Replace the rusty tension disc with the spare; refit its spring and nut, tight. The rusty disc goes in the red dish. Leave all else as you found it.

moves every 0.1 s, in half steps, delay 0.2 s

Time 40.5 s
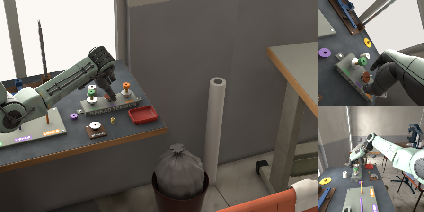C536 R457767644533593518457498590032t519521649i519592650m508552590r487548580e392721551

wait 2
R500500500
Rt500503500i500496499
Rt500506500i500493499
Ri500494500
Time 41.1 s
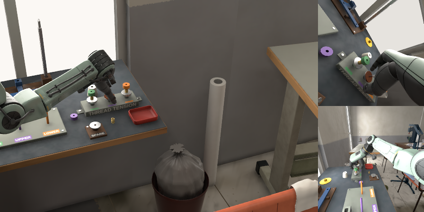C536 R457769643533593518457497590032t519521649i519592650m508552590r487548580e392721551

Rt500505500i500496500
Rt500504500i500496500
Rt500504500i500495500
Rt500504500
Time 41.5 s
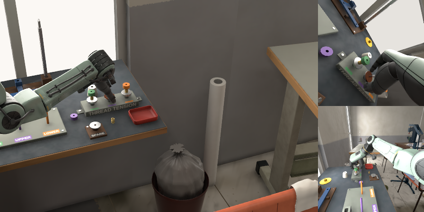C536 R457769643533593518457497590024t519526649i519586650m508552589r487548580e392721551

Rt500499500i500495500
Rt500502499i500497499
Rt501507498i501493498m500500498r500500498
Rt501513498i501490498m500500496r500500496
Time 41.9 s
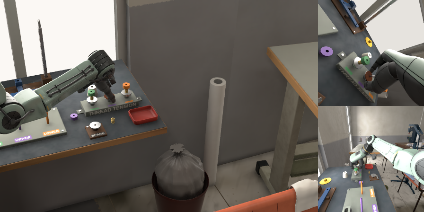C536 R457769643533593518457497590020t519528649i520582650m508552589r487548580e392721551

Rt501512498i501490498
Rm500500496r500500496
Ri501490498m500500496r500500497
Rm500500496r500500497
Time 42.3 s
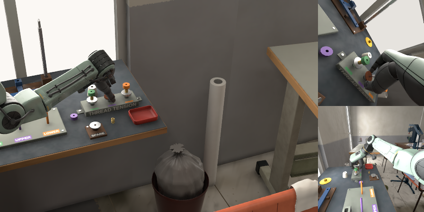C536 R457769643533593518457497590017t519530648i520581650m508552586r487548576e392721551

Rm500500496r500501497
hold
R500498500m500500496r500501497
R500484500
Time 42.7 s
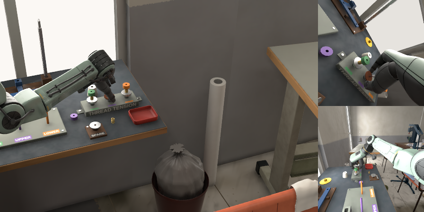C536 R457769643533593518457497590017t519530648i520581650m508552581r487549572e392721551

R500468500m500501497r500501497
R500456500
R500450500
R509452496499508498500m500501499r500502499
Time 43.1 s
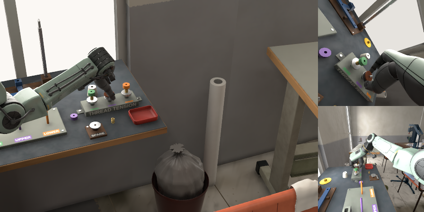C536 R457764643533593518457497590018t519530648i520581650m508553577r487550569e392721551

R518460491499516496500
R526476487499524496500
R531490484498532494500
R533498483498536492500
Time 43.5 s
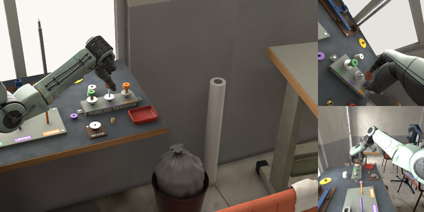C536 R459755642535592516462498593018t519530648i520581650m508554576r487552567e392721551

R535500483497536490500
R535500483497534490500
R535500483499534490500
R535502483499536490500
